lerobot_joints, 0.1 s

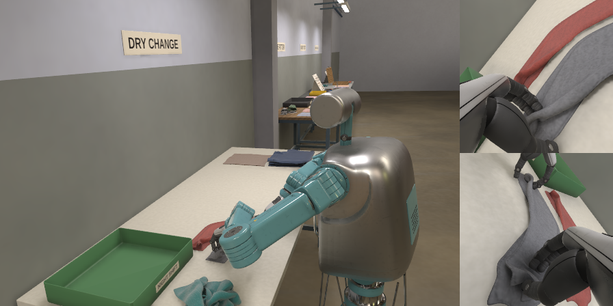R joints 73 39 -91 129 34 -65 52, 393 -43 818, 0 0 -100, 70 71 0, 22, tips 15 34 123, 21 68 124, 4 75 124. L joints 62 62 -75 128 31 -67 66, 465 230 818, 1 0 -100, -99 12 -1, 49, tips 15 -14 125, 22 -77 125, 4 -80 125. Torso joints 247. Base. Camera -254 1207 1539, 55 -79 -26, -83 -56 -5
{"right_j1.pos": 72.6, "right_j2.pos": 38.6, "right_j3.pos": -90.5, "right_j4.pos": 129.1, "right_j5.pos": 33.8, "right_j6.pos": -64.7, "right_j7.pos": 51.9, "right_grip.pos": 23, "right_thumb_x.pos": 15.5, "right_thumb_y.pos": 34.4, "right_thumb_z.pos": 122.9, "right_index_x.pos": 20.7, "right_index_y.pos": 68.3, "right_index_z.pos": 124.4, "right_middle_x.pos": 4.4, "right_middle_y.pos": 74.8, "right_middle_z.pos": 124.4, "left_j1.pos": 61.8, "left_j2.pos": 62.2, "left_j3.pos": -75.0, "left_j4.pos": 127.7, "left_j5.pos": 30.6, "left_j6.pos": -67.1, "left_j7.pos": 66.0, "left_grip.pos": 51, "left_thumb_x.pos": 14.7, "left_thumb_y.pos": -14.4, "left_thumb_z.pos": 124.7, "left_index_x.pos": 21.7, "left_index_y.pos": -77.3, "left_index_z.pos": 125.3, "left_middle_x.pos": 4.2, "left_middle_y.pos": -79.8, "left_middle_z.pos": 125.4, "t1.pos": 247.1, "forward.pos": 0.0, "left.pos": 0.0, "turn_left.pos": 0.0}

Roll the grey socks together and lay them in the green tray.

{"right_j1.pos": 72.7, "right_j2.pos": 38.6, "right_j3.pos": -90.5, "right_j4.pos": 129.1, "right_j5.pos": 33.9, "right_j6.pos": -64.8, "right_j7.pos": 51.9, "right_grip.pos": 26, "right_thumb_x.pos": 15.5, "right_thumb_y.pos": 30.9, "right_thumb_z.pos": 124.1, "right_index_x.pos": 20.7, "right_index_y.pos": 69.5, "right_index_z.pos": 125.5, "right_middle_x.pos": 4.4, "right_middle_y.pos": 73.8, "right_middle_z.pos": 125.3, "left_j1.pos": 61.8, "left_j2.pos": 62.2, "left_j3.pos": -75.1, "left_j4.pos": 127.4, "left_j5.pos": 30.9, "left_j6.pos": -67.0, "left_j7.pos": 65.8, "left_grip.pos": 51, "left_thumb_x.pos": 14.8, "left_thumb_y.pos": -14.5, "left_thumb_z.pos": 124.7, "left_index_x.pos": 21.0, "left_index_y.pos": -79.4, "left_index_z.pos": 125.2, "left_middle_x.pos": 4.1, "left_middle_y.pos": -79.1, "left_middle_z.pos": 125.6, "t1.pos": 247.0, "forward.pos": 0.1, "left.pos": -0.1, "turn_left.pos": 0.0}
